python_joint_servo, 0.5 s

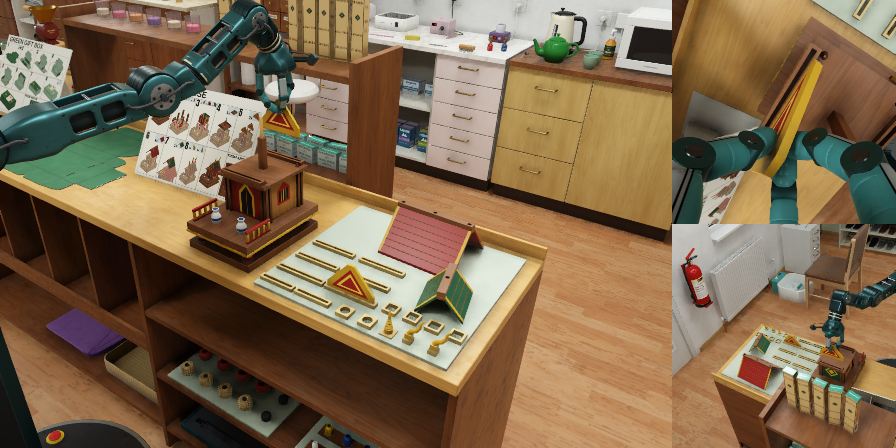R joints -40 90 36 11 -83 167, 569 438 1169, 4 5 -100, -56 -83 -7, 2, tips 0 -14 152, 6 4 151, -6 4 151. Torso joints 601. Base. Camera 735 -930 1627, -1 87 -50, 100 2 2
arm.servo_j([-0.693, 1.568, 0.627, 0.198, -1.455, 2.911])
arm.gripper.move(0.002)
arm.move_thumb(0.000, -0.014, 0.152)
arm.move_index(0.006, 0.004, 0.151)
arm.move_middle(-0.006, 0.004, 0.151)
torso.move(0.601)
base.move(0.000, 0.000, 0.000)

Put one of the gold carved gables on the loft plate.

arm.servo_j([-0.707, 1.426, 0.801, 0.153, -1.479, 2.898])
arm.gripper.move(0.000)
arm.move_thumb(0.000, -0.002, 0.146)
arm.move_index(-0.005, -0.003, 0.143)
arm.move_middle(0.006, -0.003, 0.143)
